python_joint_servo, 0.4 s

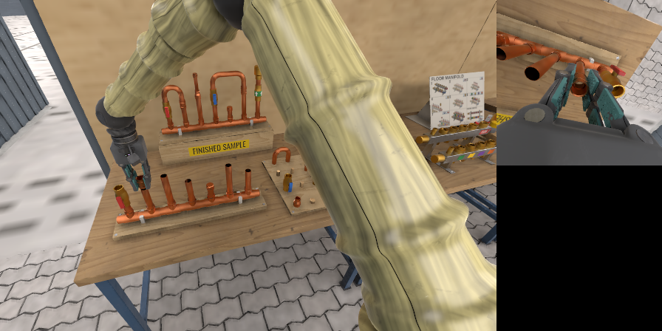R joints 134 -10 36 85 -24 -54 45, 745 174 178, 0 0 -100, -3 100 0, 23. Torso joints 598. Base. Head -14 37. Camera 134 -21 649, 78 -19 -60, -24 -97 0
arm.servo_j([2.342, -0.170, 0.624, 1.488, -0.415, -0.934, 0.786])
arm.gripper.move(0.023)
torso.move(0.598)
base.move(0.000, 0.000, 0.000)
head.move(-0.243, 0.644)

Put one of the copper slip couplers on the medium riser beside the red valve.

arm.servo_j([2.325, -0.180, 0.612, 1.495, -0.417, -0.908, 0.788])
arm.gripper.move(0.001)
head.move(-0.242, 0.645)
